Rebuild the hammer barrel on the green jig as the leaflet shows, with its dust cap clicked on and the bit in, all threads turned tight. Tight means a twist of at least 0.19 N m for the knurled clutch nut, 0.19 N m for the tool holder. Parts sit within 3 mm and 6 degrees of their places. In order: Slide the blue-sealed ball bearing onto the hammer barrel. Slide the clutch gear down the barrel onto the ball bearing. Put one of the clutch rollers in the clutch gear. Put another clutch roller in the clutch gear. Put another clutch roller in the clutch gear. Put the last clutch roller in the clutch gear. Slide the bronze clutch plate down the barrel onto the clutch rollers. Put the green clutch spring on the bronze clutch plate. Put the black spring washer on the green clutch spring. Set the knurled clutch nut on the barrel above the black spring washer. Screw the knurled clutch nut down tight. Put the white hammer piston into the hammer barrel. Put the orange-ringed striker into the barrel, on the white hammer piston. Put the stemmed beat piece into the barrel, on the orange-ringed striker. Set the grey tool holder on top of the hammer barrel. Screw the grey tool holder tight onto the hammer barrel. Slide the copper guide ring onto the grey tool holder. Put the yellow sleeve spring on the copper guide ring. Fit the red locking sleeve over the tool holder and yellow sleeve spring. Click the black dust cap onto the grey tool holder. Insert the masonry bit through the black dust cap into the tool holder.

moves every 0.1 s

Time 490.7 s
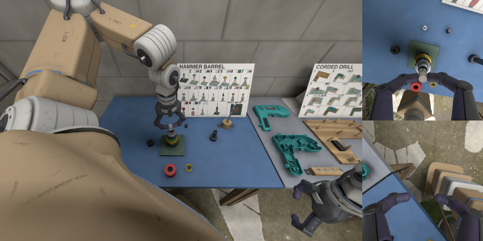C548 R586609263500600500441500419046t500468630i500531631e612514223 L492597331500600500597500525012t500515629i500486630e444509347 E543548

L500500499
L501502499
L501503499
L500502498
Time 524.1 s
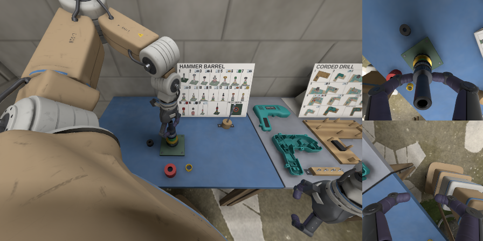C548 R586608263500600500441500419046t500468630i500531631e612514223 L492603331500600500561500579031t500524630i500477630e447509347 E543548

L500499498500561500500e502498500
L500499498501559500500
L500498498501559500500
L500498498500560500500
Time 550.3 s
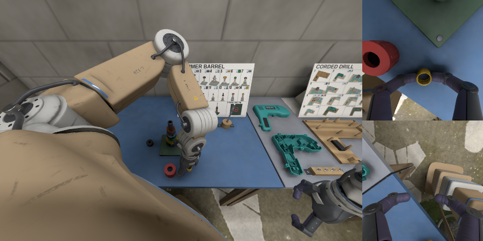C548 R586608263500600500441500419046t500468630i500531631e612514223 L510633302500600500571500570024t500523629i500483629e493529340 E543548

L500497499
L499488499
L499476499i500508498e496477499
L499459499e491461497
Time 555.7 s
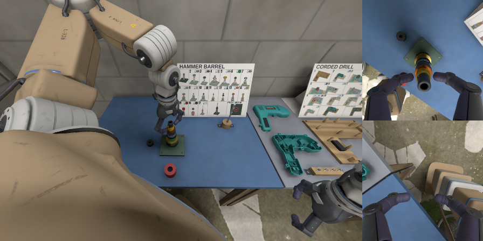C548 R586608263500600500441500419046t500468630i500531631e612514223 L492598331500600500572500569038t500529630i500474631e445507346 E543548

hold
Lt500499500
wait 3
L507493491t500505501i500494501
L515488482499503500500t500509506i500489507
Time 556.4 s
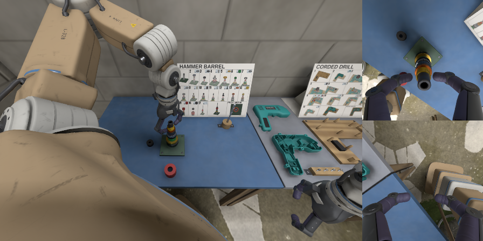C548 R586608263500600500441500419046t500468630i500531631e612514223 L493597329500600500572499570039t500528630i500472631e446506346 E543548

L523491469498514499500t500509506i500490507e529487495
L526500459496526498500e536492496
L518516459494537497500t500502502e533507501
L508529462492546497500e529521507
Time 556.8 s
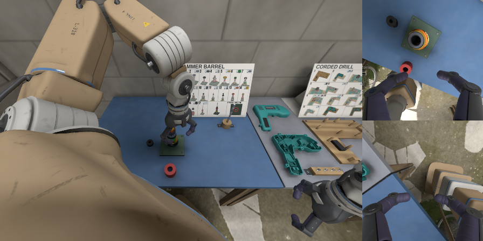C548 R586608263500600500441500419046t500468630i500531631e612514223 L502598315501600495591501541058t500537636i500462638e460503344 E543548

L495536467491550498500e524531510
L486537470491550499500e521533509
L480535474491548500500t500501501e519531506
L478530478492543501500
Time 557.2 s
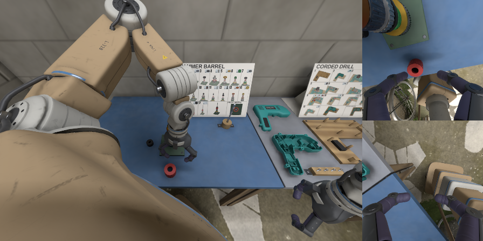C548 R586608263500600500441500419046t500468630i500531631e612514223 L498611303496599484598501478058t500537637i500462638e470515347 E543548

L480523483494533502500
L485515489497522501500
L492507494499511501500
L496502497
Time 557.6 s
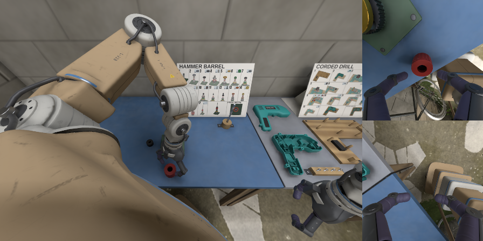C548 R586608263500600500441500419046t500468630i500531631e612514223 L491621297485597481579500438059t500538638i500462638e476523347 E543548

L499499499500500500500
hold
hold
hold
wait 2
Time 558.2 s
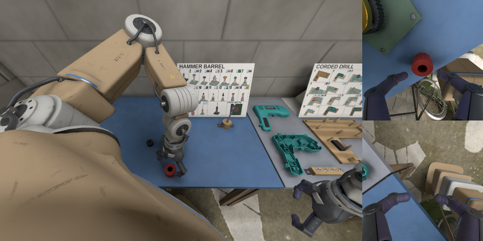C548 R586608263500600500441500419046t500468630i500531631e612514223 L490621297485597481579500438059t500538638i500462638e476523347 E543548

L499499500
hold
hold
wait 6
L500508499
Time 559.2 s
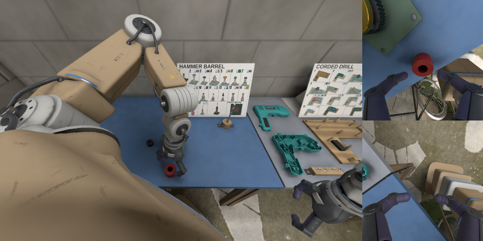C548 R586608263500600500441500419046t500468630i500531631e612514223 L490621297485597481579500438059t500538638i500462638e476523348 E543548

L500517499t500498498i500506493
L500519499t500488492i500512493
L499515499i500512494
L499508499i500503498
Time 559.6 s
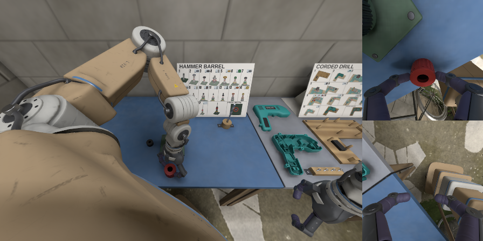C548 R586608263500600500441500419046t500468630i500531631e612514223 L490628297485597481579500438044t500530632i500470632e477530348 E543548

Lt500501503i500499500
Lt500503505i500505498
Lt500499504i500512497
Lt500495500i500512496
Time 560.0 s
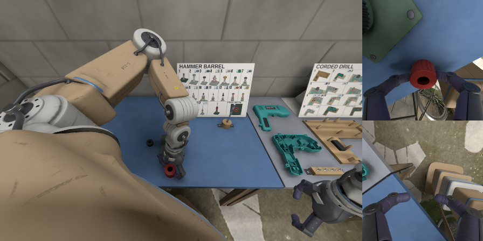C548 R586608263500600500441500419046t500468630i500531631e612514223 L490629298485597481579500438044t500533636i500472631e477530348 E543548

Lt500492497i500512495
L501497499t500489491
L503489501500498500500t500489490i500511496
L508478505500496500500i500510497
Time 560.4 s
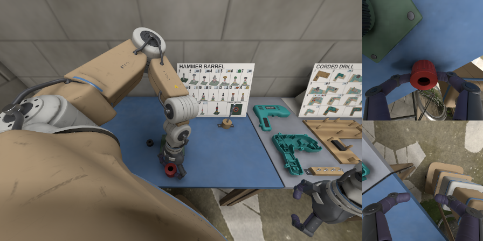C548 R586608263500600500441500419046t500468630i500531631e612514223 L491627298485597481580500439042t500531632i500473630e477529348 E543548

L518466512500490500500t500492495i500512497e488469499
L527456520500483500500e481463498
L529449525500478500500e475463497
L525446527500476501500
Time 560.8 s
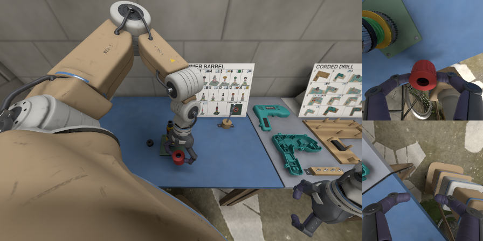C548 R586608263500600500441500419046t500468630i500531631e612514223 L501611306490597478591500458043t500531630i500472631e469515347 E543548

L517442530500475500500
L507442530500475500500
L493441531500475500500
L480445530500475501500
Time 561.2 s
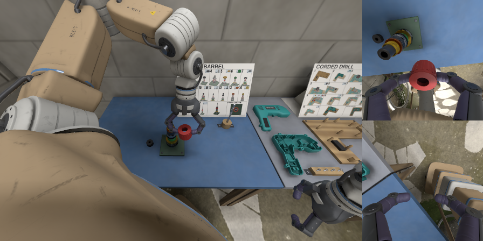C548 R586608263500600500441500419046t500468630i500531631e612514223 L505586319500597476600499494043t500531630i500472631e452504345 E543548

L469462529500476501500e453491491
L464483527500479501500t500492498i500513495e456497491
L473510517500486501500e473508498
L488532507500494501500e493516506
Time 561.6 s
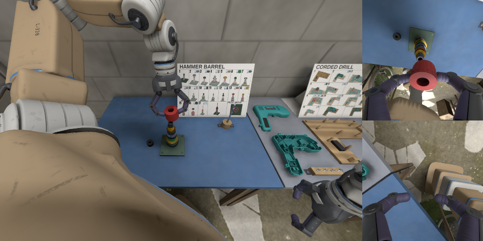C548 R586608263500600500441500419046t500468630i500531631e612514223 L493578330507597476597499523043t500531631i500473630e434503342 E543548

L497535501e504519510
L500526499
L499513498
hold
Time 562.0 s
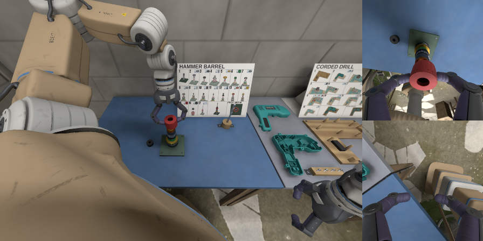C548 R586609263500600500441500419046t500468630i500531631e612514222 L492590330506597476597500524043t500531631i500473630e434509345 E543548

hold
hold
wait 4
L501498498
hold
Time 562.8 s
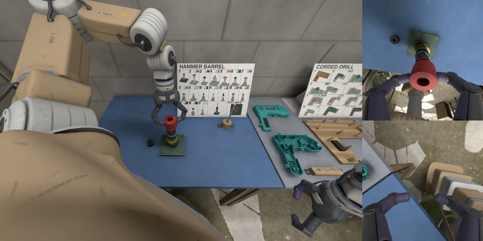C548 R586608263500600500441500419046t500468630i500531631e612514223 L492590330506597477597500524043t500531631i500473630e435509345 E543548

hold
hold
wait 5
L499499498499499505500
L498499497498499508500
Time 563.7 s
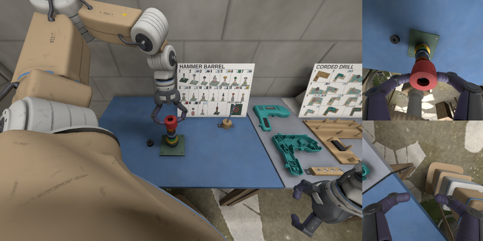C548 R586608263500600500441500419046t500468630i500531631e612514223 L492590330504597476597502525043t500531631i500473630e436509345 E543548

L499499497499500506500
hold
hold
hold
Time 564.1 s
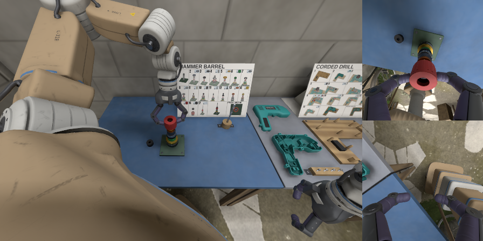C548 R586608263500600500441500419046t500468630i500531631e612514223 L491590330499597475597508525043t500531631i500473630e439507346 E543548

hold
Lt500492498i500513494
hold
hold
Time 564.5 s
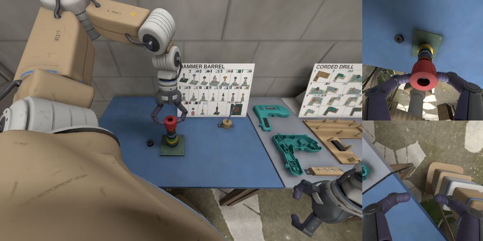C548 R586608263500600500441500419046t500468630i500531631e612514223 L492590330499597475597508525042t500532631i500473630e439507346 E543548

hold
hold
L500501498
L500504498
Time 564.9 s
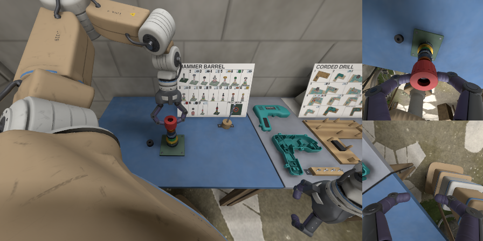C548 R586608263500600500441500419046t500468630i500531631e612514223 L492591330499597475597507525042t500532631i500473629e440508346 E543548

L500504498
L500502499
L500502499
L500502498
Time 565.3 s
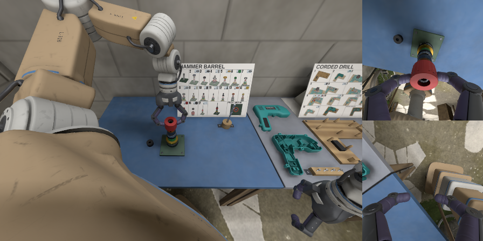C548 R586608263500600500441500419046t500468630i500531631e612514223 L492593330499597475597508525042t500532631i500474629e440509346 E543548

hold
hold
L500495498t500492497i500511497
L500489498
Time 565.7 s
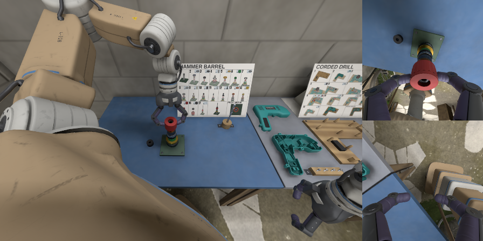C548 R586609263500600500441500419046t500468630i500531631e612514223 L492592330499597475597508525042t500532631i500474628e440508346 E543548

L500490499
hold
L500498498
hold
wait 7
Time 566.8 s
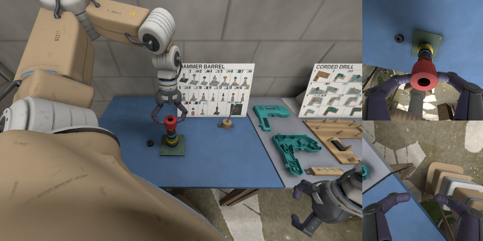C548 R586608263500600500441500419046t500468630i500531631e612514223 L492590330499597475597508525042t500532631i500473629e439508346 E543548

L499501498
L499503498
L499503498
L500502498
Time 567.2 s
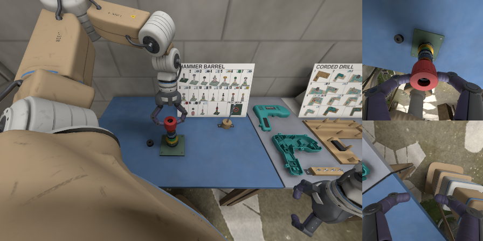C548 R586608263500600500441500419046t500468630i500531631e612514223 L491592330499597475597508524042t500532631i500473629e439508346 E543548

L500502498
L500502499
L500502499
L500502498
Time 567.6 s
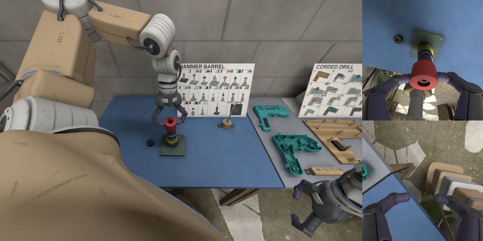C548 R586608263500600500441500419046t500468630i500531631e612514223 L491593330499597475597507525042t500532630i500473629e440509346 E543548

L499501498
L499501498
hold
hold
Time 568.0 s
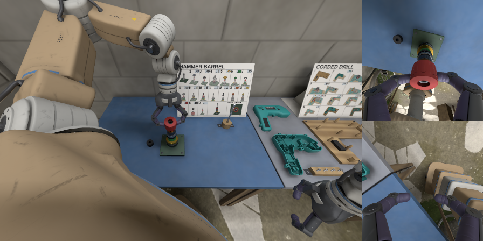C548 R586609263500600500441500419046t500468630i500531631e612514223 L491593330499597475597507525042t500532630i500473629e439509346 E543548

L500494498
L500488498
L500489499
hold
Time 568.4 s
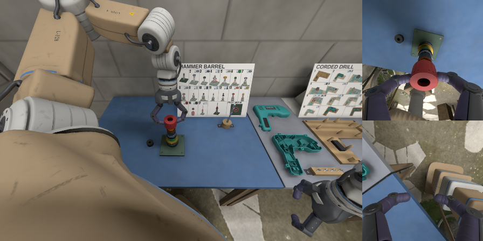C548 R586608263500600500441500419046t500468630i500531631e612514223 L491590330499597475597507525042t500532631i500473629e439508346 E543548

hold
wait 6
L500501498
L500504497
L500504497
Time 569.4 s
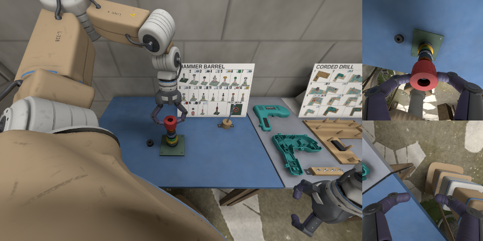C548 R586608263500600500441500419046t500468630i500531631e612514223 L491591330499597475597508525042t500532631i500473629e439508346 E543548

L500503498
L500502499
L500501499
L500501498
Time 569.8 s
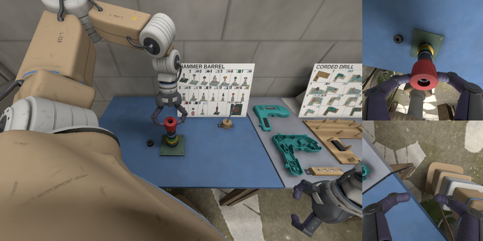C548 R586608263500600500441500419046t500468630i500531631e612514223 L491592330499597475597508525042t500532631i500473629e440509346 E543548

L499502498
L499502498
hold
hold
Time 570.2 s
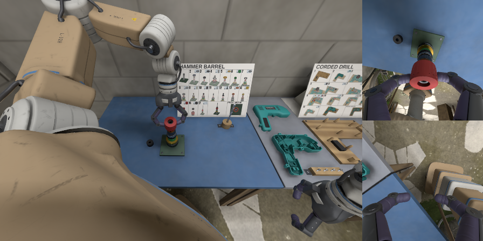C548 R586609263500600500441500419046t500468630i500531631e612514223 L491593330499597475597507525042t500532630i500473629e439509347 E543548

L500493498
L500487498
L500488498
hold
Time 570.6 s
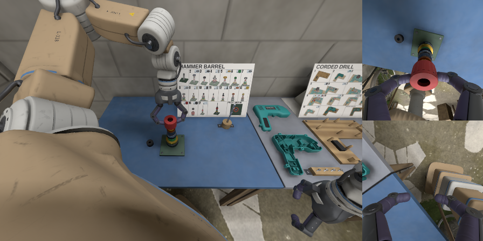C548 R586608263500600500441500419046t500468630i500531631e612514223 L491590330499597475597507525042t500532631i500473629e439508346 E543548

hold
hold
hold
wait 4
L500502499
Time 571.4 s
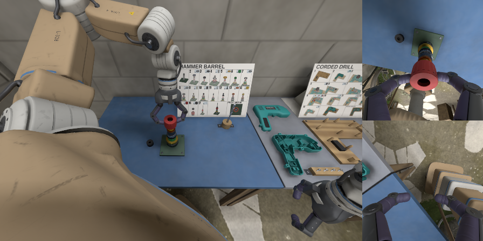C548 R586608263500600500441500419046t500468630i500531631e612514223 L491590330499597475597507525042t500532631i500473629e439508346 E543548

L500505499e504499500
L500505498
L500503498
L499502498
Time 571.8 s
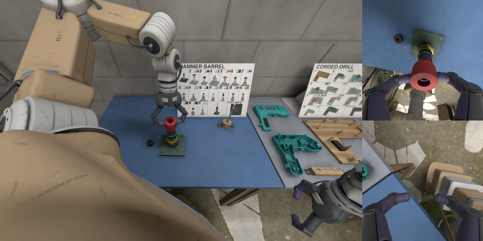C548 R586608263500600500441500419046t500468630i500531631e612514223 L491592330499597475597508525042t500532631i500473629e440508346 E543548

L500501499
L500501498
L500502498
hold
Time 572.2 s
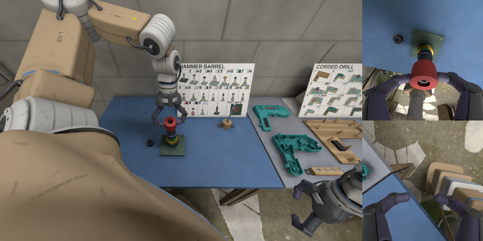C548 R586608263500600500441500419046t500468630i500531631e612514223 L491593330499597475597507525042t500532630i500473629e440508346 E543548

hold
hold
L500493498
L500486498
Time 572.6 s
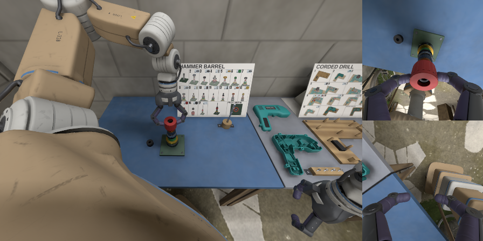C548 R586608263500600500441500419046t500468630i500531631e612514223 L491592330499597475597507525042t500532630i500473629e439508346 E543548

L500487499
hold
hold
hold
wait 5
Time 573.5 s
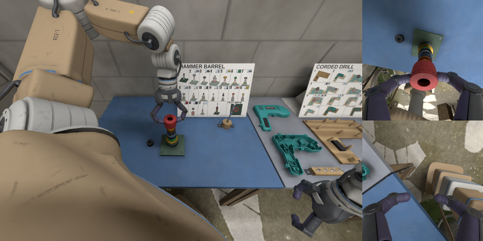C548 R586608263500600500441500419046t500468630i500531631e612514223 L491589330499597475597508525042t500532631i500473629e439507345 E543548

L500502498
L500506497
L500506497
L500504498
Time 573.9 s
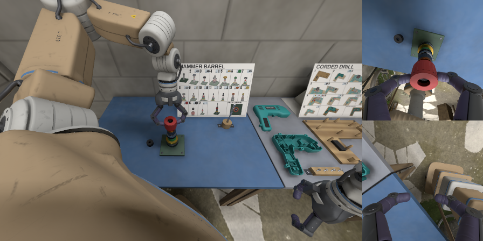C548 R586608263500600500441500419046t500468630i500531631e612514223 L491592330499597475597508525042t500532631i500473629e440508346 E543548

L500502499
L500501499
L500501498
L499502498
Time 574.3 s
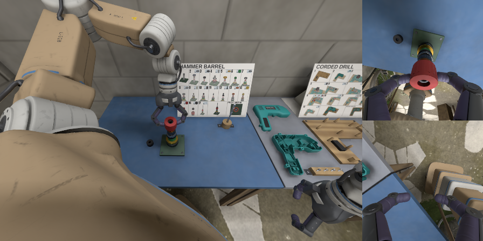C548 R586608263500600500441500419046t500468630i500531631e612514223 L491593330499597475597507525042t500532630i500473629e440509346 E543548

L499502498
hold
hold
L500492498
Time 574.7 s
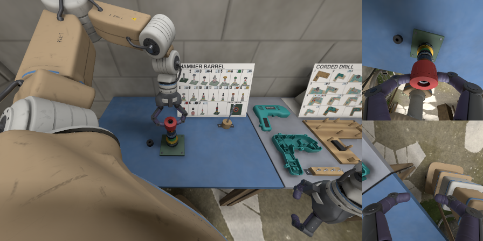C548 R586608263500600500441500419046t500468630i500531631e612514223 L491593330499597475597507525042t500532630i500473629e439509346 E543548

L500485498500500501500
L500487499
hold
hold
hold
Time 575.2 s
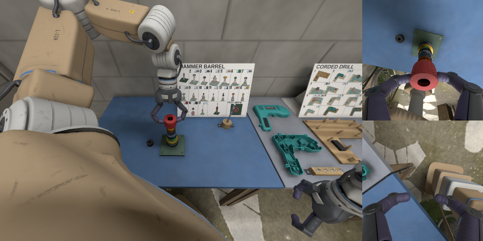C548 R586608263500600500441500419046t500468630i500531631e612514223 L491589330498597475597508525042t500532631i500473629e439507345 E543548

hold
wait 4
L500501498498500497500
L500503498496500495500
L499504499
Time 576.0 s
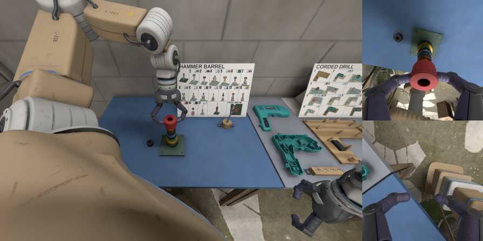C548 R586608263500600500441500419046t500468630i500531631e612514223 L491590330502596472597505524042t500532631i500473629e437509346 E543548

L499503499499500499500
L500501498
hold
hold
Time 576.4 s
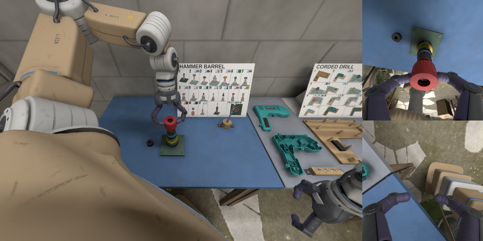C548 R586608263500600500441500419046t500468630i500531631e612514223 L491591330502596471597505524042t500532631i500473629e437510346 E543548

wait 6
L500499499
hold
L501500499
hold
L500500499
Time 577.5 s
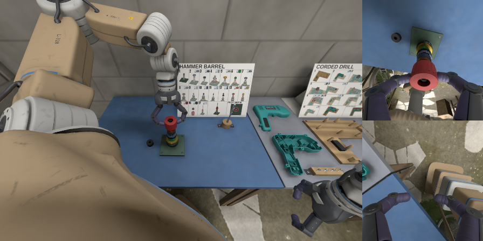C548 R586608263500600500441500419046t500468630i500531631e612514223 L492592330502596471597505524042t500532631i500473629e437510346 E543548

L499501498
L500502498
L500501498t500491497i500511498
L500500499
